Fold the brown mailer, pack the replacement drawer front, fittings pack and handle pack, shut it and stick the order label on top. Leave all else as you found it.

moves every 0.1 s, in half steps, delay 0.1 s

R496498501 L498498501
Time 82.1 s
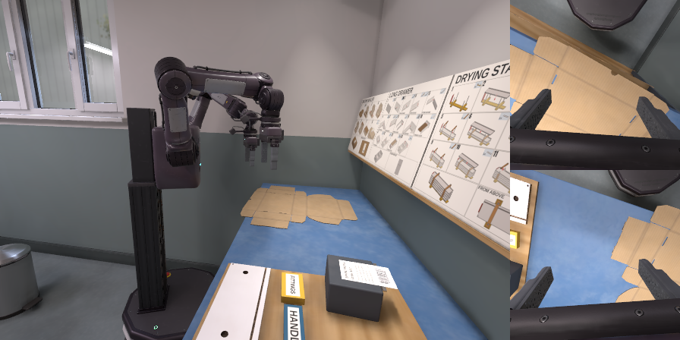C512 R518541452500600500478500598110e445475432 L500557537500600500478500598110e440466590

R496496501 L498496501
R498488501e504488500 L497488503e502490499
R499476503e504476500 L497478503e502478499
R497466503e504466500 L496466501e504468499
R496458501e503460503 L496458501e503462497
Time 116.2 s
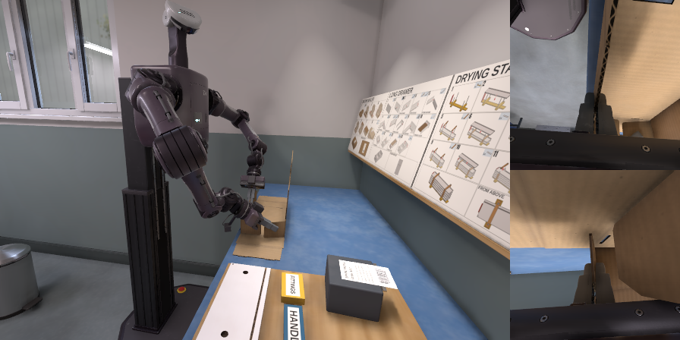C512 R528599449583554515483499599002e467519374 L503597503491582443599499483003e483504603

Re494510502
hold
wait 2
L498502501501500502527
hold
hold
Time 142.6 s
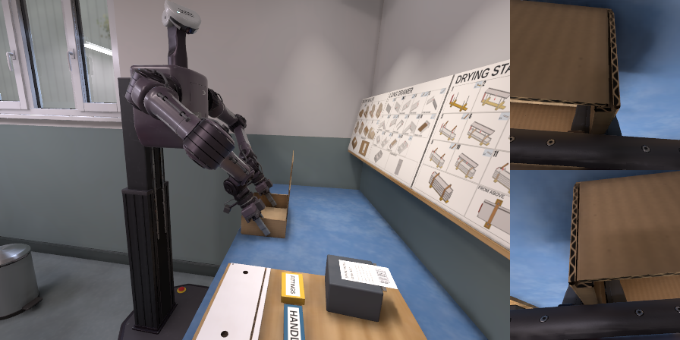C512 R521605453558581491517500599019e480516384 L533605525557582490517500599009e479511603

hold
R503512497
Re514492510
hold
hold
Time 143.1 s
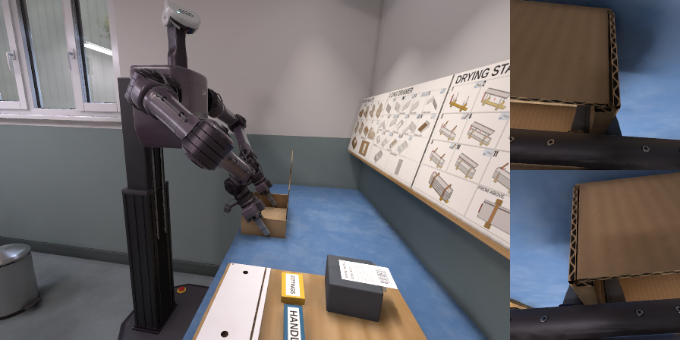C512 R521605453557582491517499599018e480516384 L533605525557582490517500599009e479511603

hold
hold
R503508497
R503504497499500496482
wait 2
R504504499
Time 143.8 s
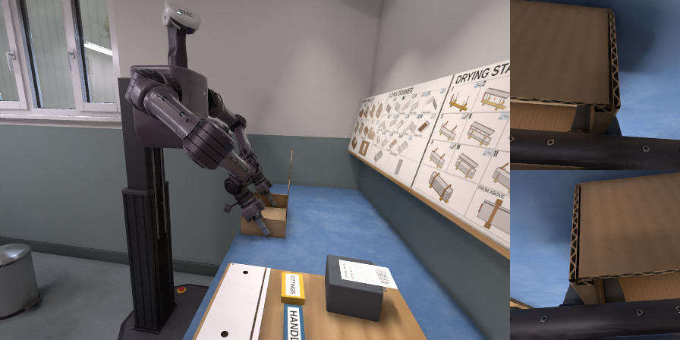C512 R521605453557582491517500599015e480516384 L533605525557582490517500599009e479511603

hold
hold
hold
hold
L499502498499502498516
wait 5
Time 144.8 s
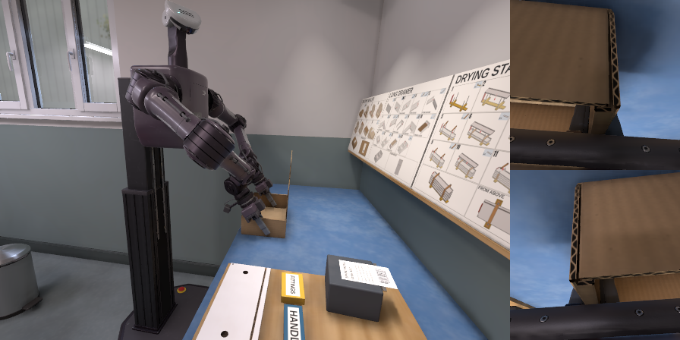C512 R521605453557582491516500599009e480516384 L533605525557582490517500599019e479511603

L502502499
hold
L491482499
L471446498500500500500
R502502499 L464414501501502504500
R498500501500500500500 L466406506502506506500
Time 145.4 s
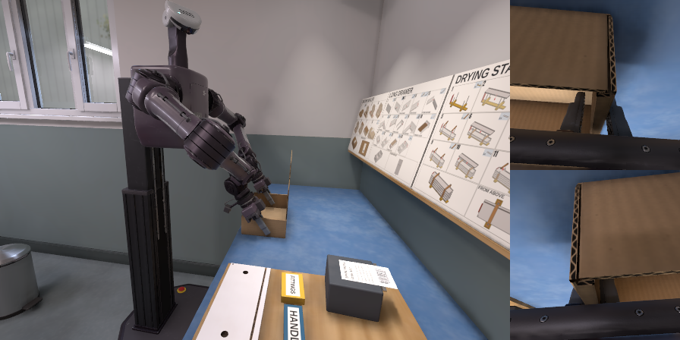C512 R521605453557582491516500599009e480516384 L530600524556582490518500598025e477509605

R507498491 L474416522506524511503
R523498475 L480432544511552517500
R537498461 L482446556514572520505
R540498458e503466484 L485460552515578522500
R540500458e503468486 L493470533511580517500
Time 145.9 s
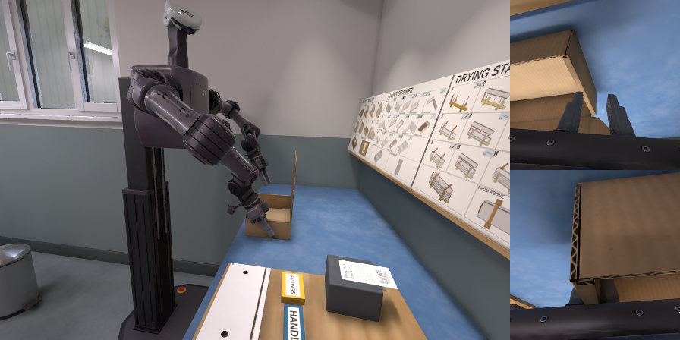C512 R526605449557582491516500599009e480512382 L523580532540589479551497586030e467489612

R538500458e499474485 L506480504501582508500
R540500458e496480484 L518486479496582501500
R540498458e495484487 L526488456496582500500
R540498458500500500500e496484489 L533490439496582500500e589554465
R538500458e497484491 L538494424494578500500e610554444
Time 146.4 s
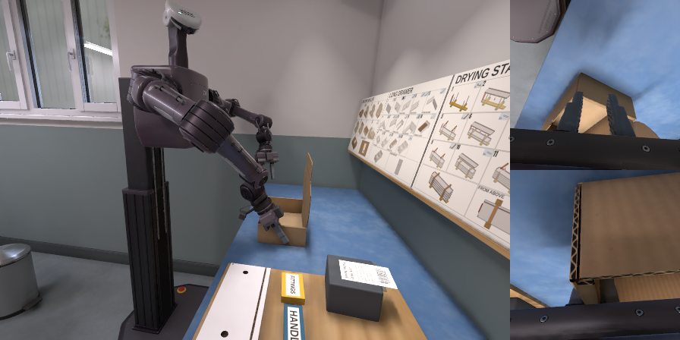C512 R537605437557582491516500599009e479505378 L526575532510592462597500525030e471490611

R529500468500500500519e500488496 L531496435496558500500
R511498483 L511498466499528498500
L498498494
hold
R496500501 L498498501500498500500
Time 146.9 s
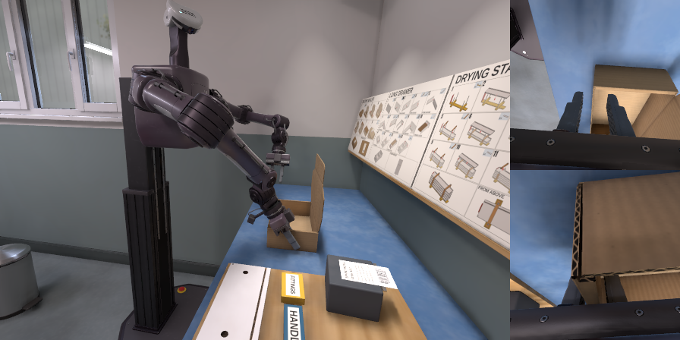C512 R544605431557582491516500599027e479503376 L532574519493591458598500482030e487498602

hold
hold
hold
hold
hold
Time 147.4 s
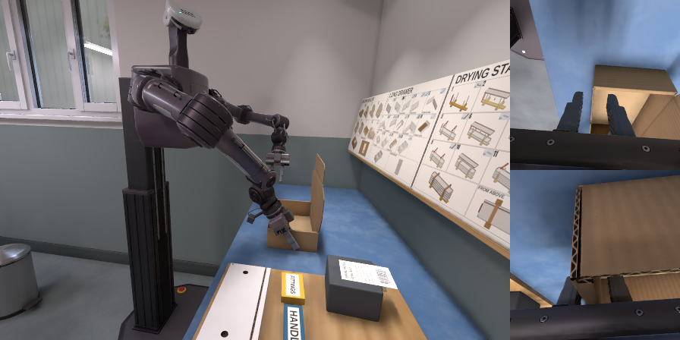C512 R543605431556582491516500599028e479503376 L532574519493591458599500483030e488499602

hold
R497500499
R497500497 L496500501
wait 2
R497500499
hold
R494492500
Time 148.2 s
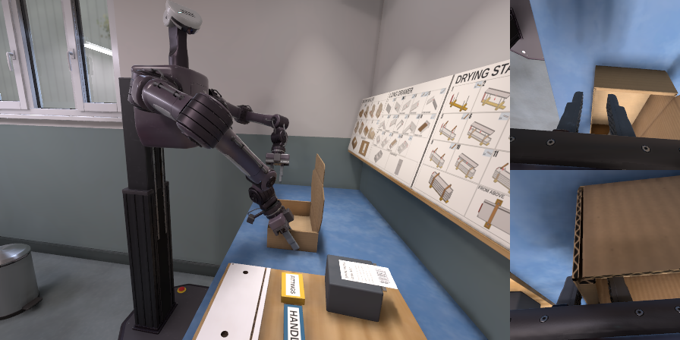C512 R543605431556582491516500599028e479503376 L532574520493591458599500483030e487498602

R479452506501500502500
R462410508500500506500e485468476
R448398498498490511500e476456469
R439408480491478516500e468450465
R439430446483462523500e448446453
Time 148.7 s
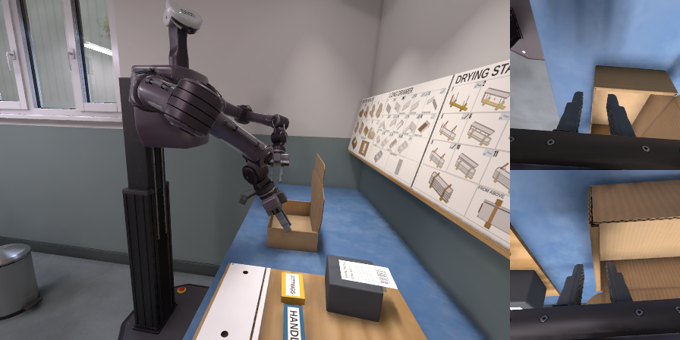C512 R534587431551585493510502599028e474497371 L532574520493591458599500483030e487498602

R446450413477446530503e427448448
R450468395476438532500e418458451 L499498498
R450480388478434532504e417470460
R451492392483430530500e421482470
R454500400489424528500
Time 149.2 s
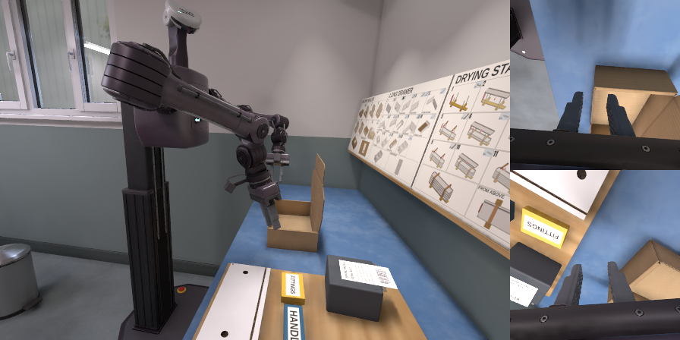C512 R520577406529596497455517587032e454485358 L532574520493591458599500483030e487498602

R456510403491420527500
R460516404490418525503
R463528405490418525500
R467534410490424525500
R480522446495454515500
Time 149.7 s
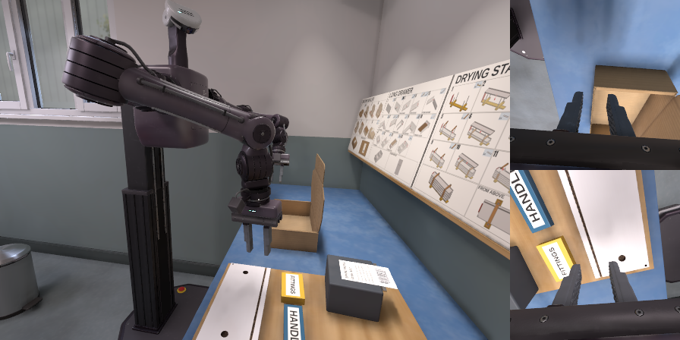C512 R509582379505600501405504530035e441484355 L532574520493591458599500483030e487498602

R491506482498484505500
R496498500
hold
hold
hold
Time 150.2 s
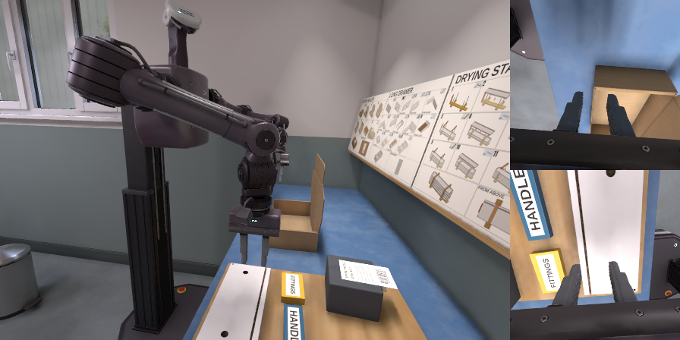C512 R507584374500600500401500517035e443484355 L532574520493591458599500483030e487498602

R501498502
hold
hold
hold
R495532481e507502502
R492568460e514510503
